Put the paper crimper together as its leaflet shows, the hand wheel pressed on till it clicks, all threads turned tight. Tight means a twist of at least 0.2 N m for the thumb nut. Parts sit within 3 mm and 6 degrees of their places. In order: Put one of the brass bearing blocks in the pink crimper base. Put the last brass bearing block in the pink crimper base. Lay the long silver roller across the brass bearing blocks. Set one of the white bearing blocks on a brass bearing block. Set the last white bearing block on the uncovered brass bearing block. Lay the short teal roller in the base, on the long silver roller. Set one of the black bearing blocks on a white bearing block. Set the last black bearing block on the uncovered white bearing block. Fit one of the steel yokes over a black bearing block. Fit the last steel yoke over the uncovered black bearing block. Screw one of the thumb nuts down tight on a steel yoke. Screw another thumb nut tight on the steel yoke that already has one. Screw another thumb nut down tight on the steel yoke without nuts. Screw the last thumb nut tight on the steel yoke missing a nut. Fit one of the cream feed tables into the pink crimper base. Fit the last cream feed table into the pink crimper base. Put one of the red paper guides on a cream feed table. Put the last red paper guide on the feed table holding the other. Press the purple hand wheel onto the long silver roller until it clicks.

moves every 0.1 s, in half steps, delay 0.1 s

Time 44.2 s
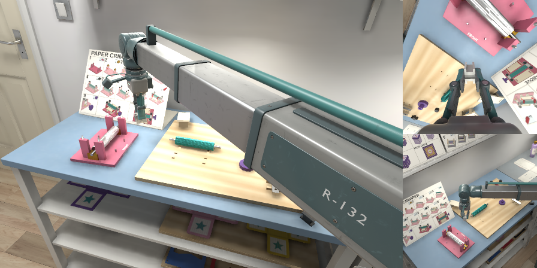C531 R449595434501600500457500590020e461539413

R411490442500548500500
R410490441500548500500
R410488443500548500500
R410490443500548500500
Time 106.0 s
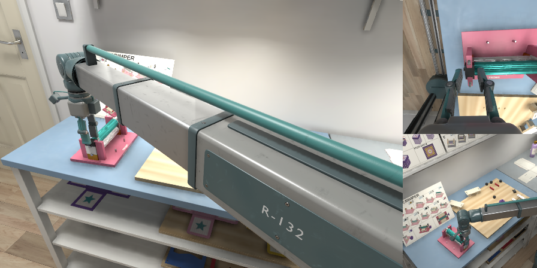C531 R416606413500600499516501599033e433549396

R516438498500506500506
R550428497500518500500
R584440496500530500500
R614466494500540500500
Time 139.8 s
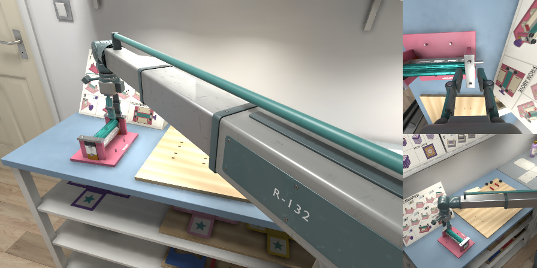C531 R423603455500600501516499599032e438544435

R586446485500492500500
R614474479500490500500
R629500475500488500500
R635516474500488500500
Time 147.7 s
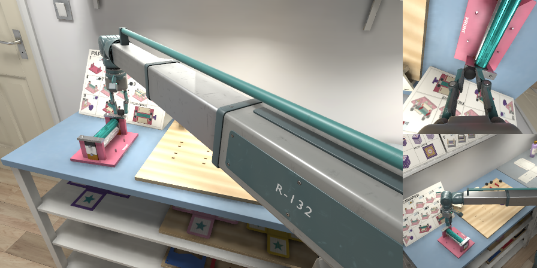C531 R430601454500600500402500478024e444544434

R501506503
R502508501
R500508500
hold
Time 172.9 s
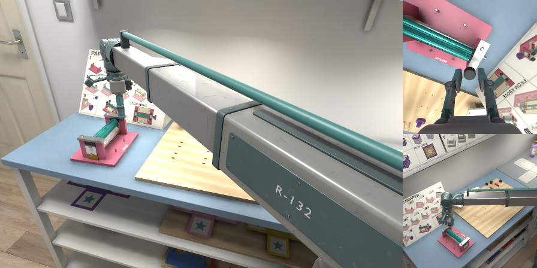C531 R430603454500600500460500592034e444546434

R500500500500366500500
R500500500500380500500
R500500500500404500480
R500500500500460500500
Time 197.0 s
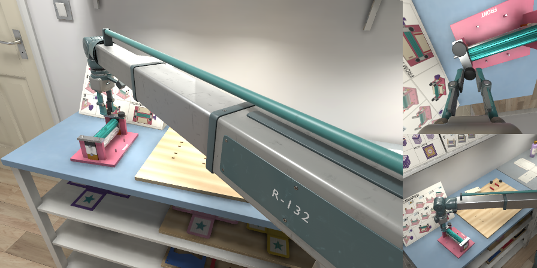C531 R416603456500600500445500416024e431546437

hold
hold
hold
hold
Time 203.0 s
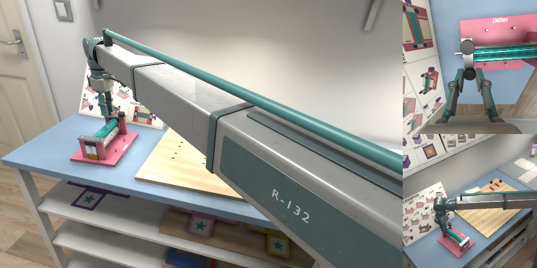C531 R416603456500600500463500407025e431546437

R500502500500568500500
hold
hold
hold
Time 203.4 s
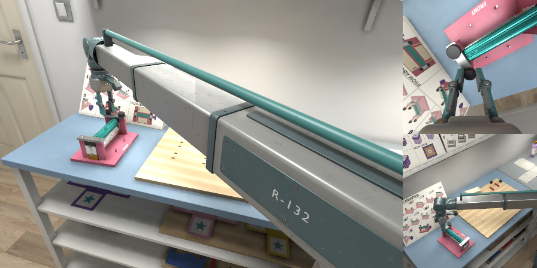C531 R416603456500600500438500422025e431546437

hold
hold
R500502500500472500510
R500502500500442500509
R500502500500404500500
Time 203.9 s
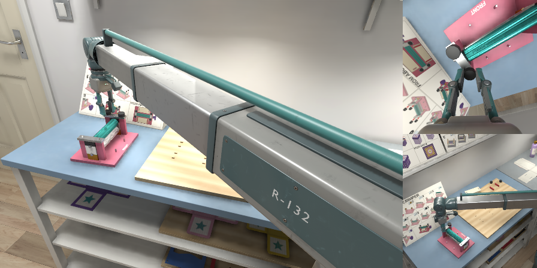C531 R416603456500600500443500418025e431546437

R500500500500380500500
R500498500500364500500
R500498500500358500500
R500500500500356500500
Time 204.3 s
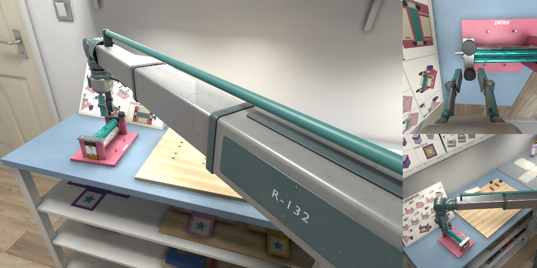C531 R416603456500600500507500400034e431546437

R500500500500356500500
R500500500500356500500
R500500500500354500500
R500500500500354500500
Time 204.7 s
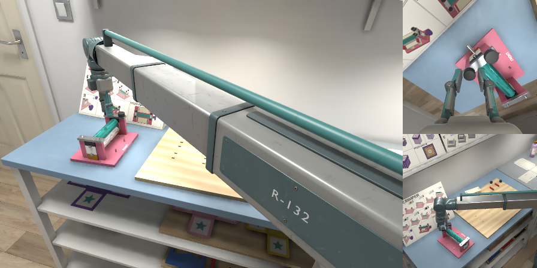C531 R416603456500600500578500437034e431546436

R500500500500354500500
R500500500500356500500
R500500500500356500500
R500500500500356500500
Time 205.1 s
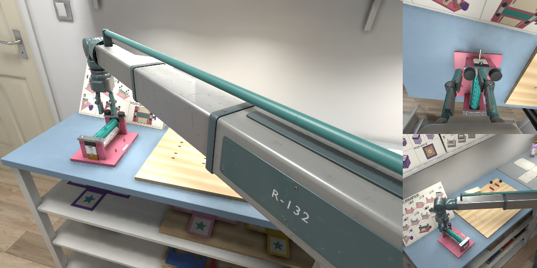C531 R416603456500600500600500505034e431546436

R500500500500356500500
R500500500500356500500
R500500500500356500500
R500500500500354500500
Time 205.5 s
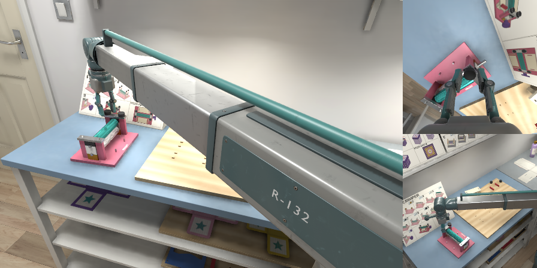C531 R416603456500600500564500577034e431546436

R500500500500354500500
R500500500500354500500
R500500500500356500500
R500500500500356500500
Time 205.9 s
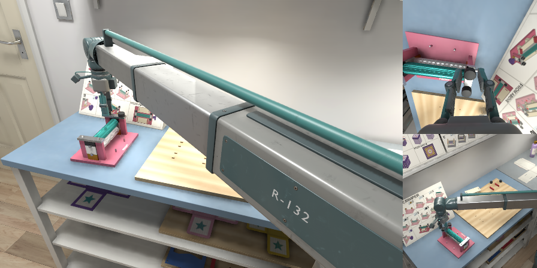C531 R416603456500600500476500597034e431546436

R500500500501356498500
R500500500501356498500
R500500500500358500500
R500500500500374500500
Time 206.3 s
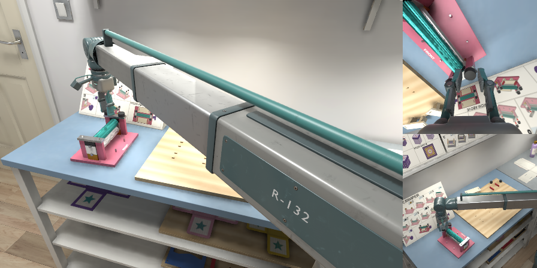C531 R416603456500600500412500548034e431546436

R500500500500400500480
R500500500500460500500
R500500500500522500500
R500500500500580500500
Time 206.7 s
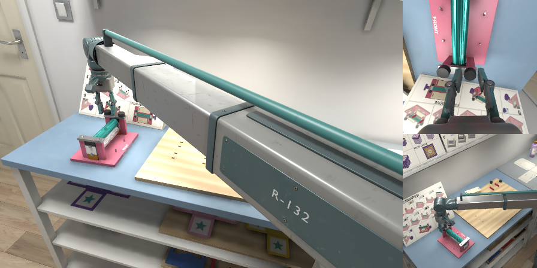C531 R416603456500600500400500502028e431546436

R500500500500616500500
R500500500500636500500
R500500500500642500500
R500500500500644500500
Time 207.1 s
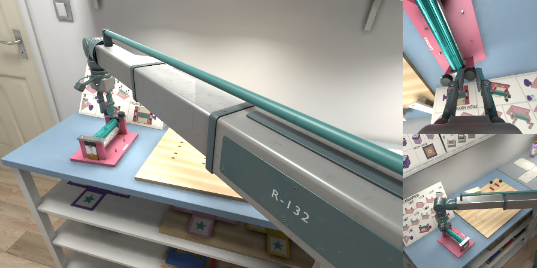C531 R416603456500600500421500561024e431546436

R500500500500644500500
R500500500500646500500
R500500500500646500500
R501500498500646500500
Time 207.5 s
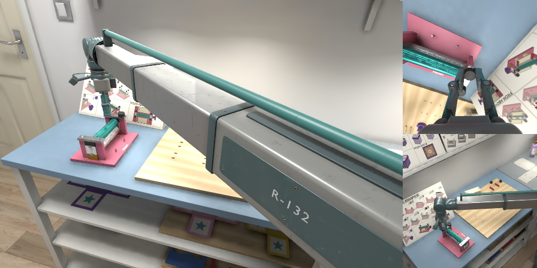C531 R416603456500600500492500600024e431546436

R501500498500644500500
R501500498500644500500
R501500498500644500500
R501500498500646500500
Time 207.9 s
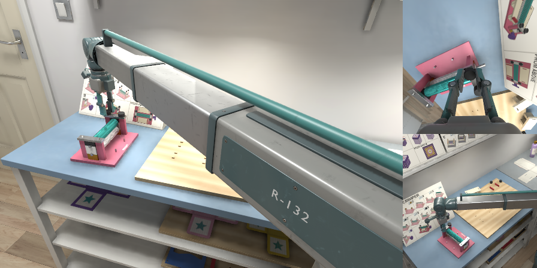C531 R416603456500600500568500574024e431546436

R501500498500646500500
R501500498500646500500
R501502498500644500500
R501502498500644500500
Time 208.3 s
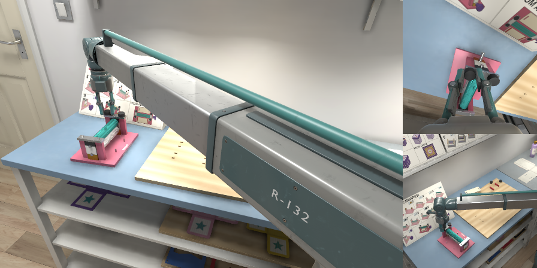C531 R416603456500600500600500499024e431546437

R501502498500644500500
R501502498500644500500
R501502498500646500500
R501502498500646500500
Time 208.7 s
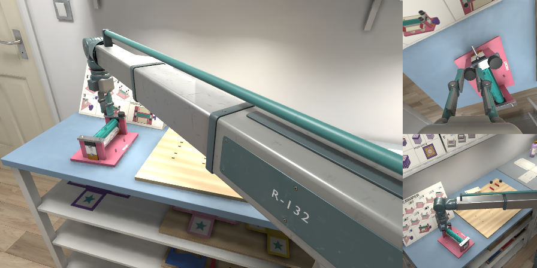C531 R416603456500600500567500426024e431546437

R501502498500646500500
R500502500500644500500
R500502500500642500500
R500502500501626498500
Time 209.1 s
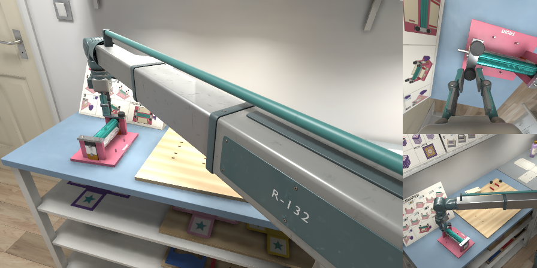C531 R416603456500600500501500400024e431546437

R500502500501604498500
R500502500501568498500
hold
hold
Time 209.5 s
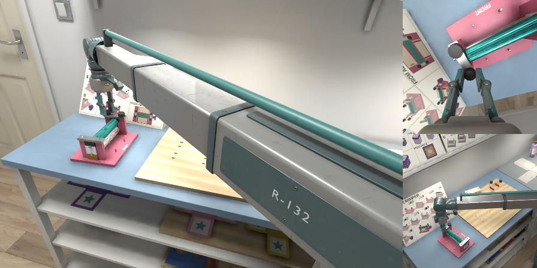C531 R416604456500600500440500420024e431547437

hold
hold
hold
R500502500500472500510
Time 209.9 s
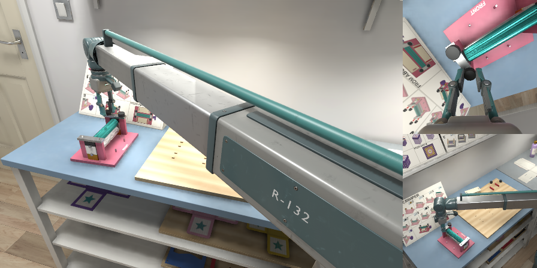C531 R416604456500600500437500422024e431547437

R500502500500442500500
R500500500500404500500
R500498500500380500500
R500498500500364500500
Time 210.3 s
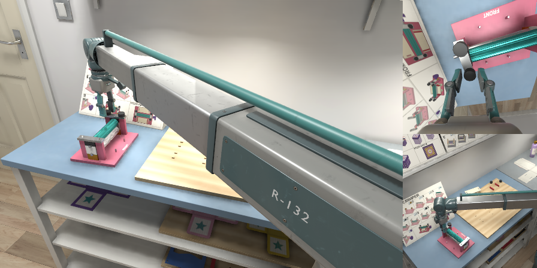C531 R416604456500600499477500403034e431547437

R500500500500358500500
R500500500500356500500
R500500500500356500500
R500500500500356500500
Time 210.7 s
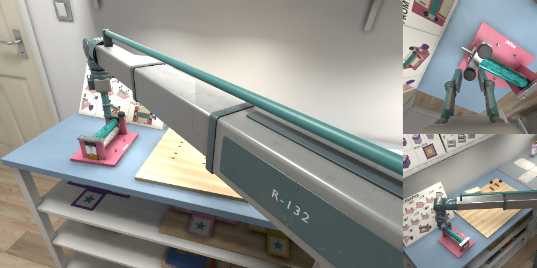C531 R416604456500600500546500411034e431547437

R500500500500356500500
R500500500500356500500
R500500500500356500500
R500500500500354500500
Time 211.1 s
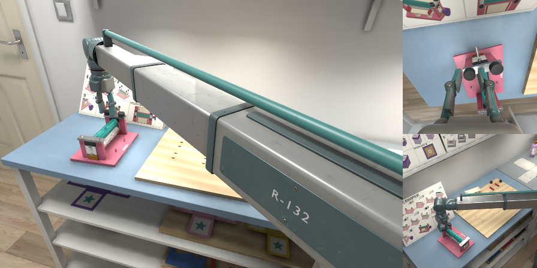C531 R416604456500600500599500484034e431547436

R500500500500354500500
R500500500500356500500
R500500500500356500500
R500500500498356499500
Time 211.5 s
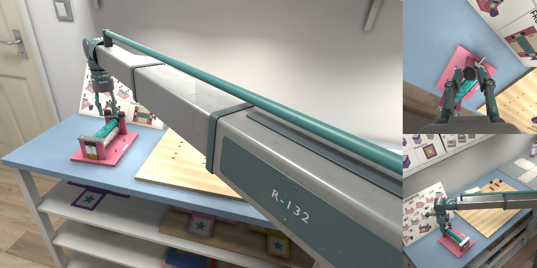C531 R416604456500600500578500562034e431547436

R500500500498356499500
R500500500500356500500
R500500500500354500500
R500500500500354500500
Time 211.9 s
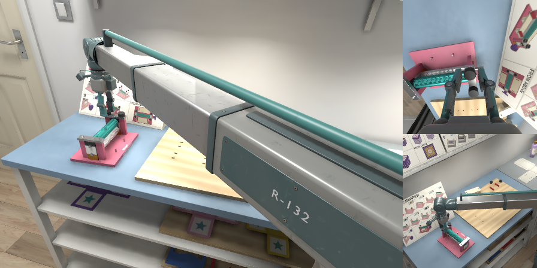C531 R416604456500600500507500600034e431547436

R500500500500354500500
R500500500500356500500
R500500500500356500500
R500500500500356500500
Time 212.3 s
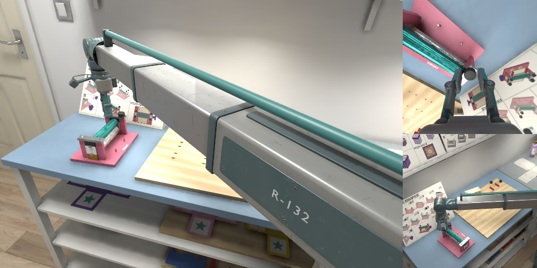C531 R416604456500600500431500573034e431547436

R500500500500358500500
R500500500500374500500
R500500500500400500480
R500500500500460500500
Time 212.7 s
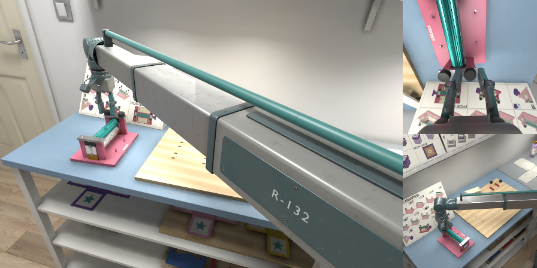C531 R416604456500600500400500507034e431547436

R500500500500522500500
R500500500500578500500
R500500500500614500500
R500500500500632500500
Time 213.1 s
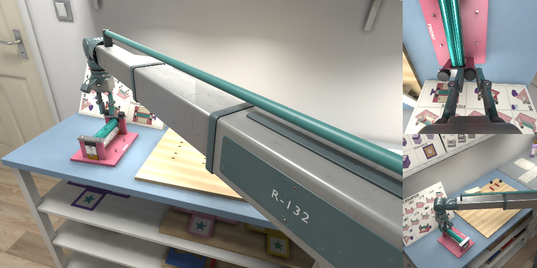C531 R416604456500600500406500534025e431547436

R500500500500640500500
R500500500500640500500
R500500500500642500500
R500500500500642500500
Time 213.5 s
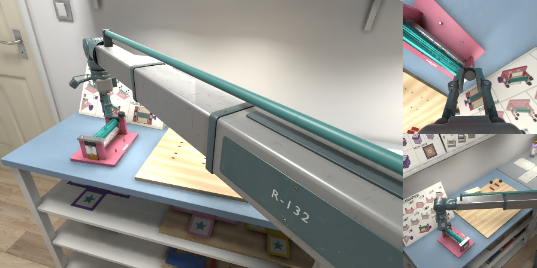C531 R416604456500600500459500591024e431547436

R500500500500642500500
R500502500500642500500
R501502498500642500500
R501502498500640500500
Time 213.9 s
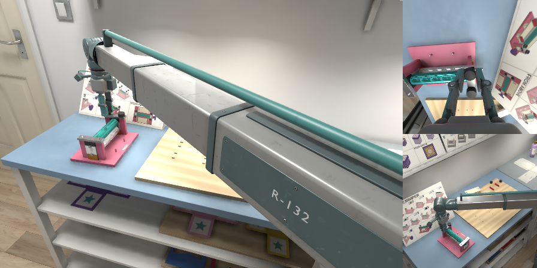C531 R416604456500600500538500592024e431547436

R501502498500640500500
R501502498500642500500
R501502498500642500500
R501502498500642500500
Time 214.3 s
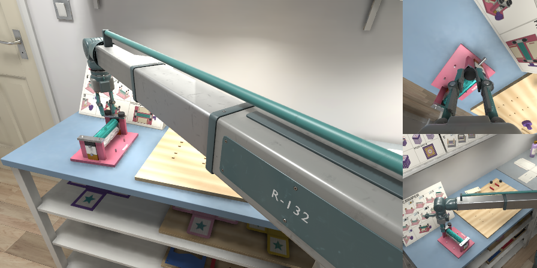C531 R416604456500600500593500536024e431547436

R501502498500642500500
R501502498500642500500
R501502498500642500500
R501502498500642500500
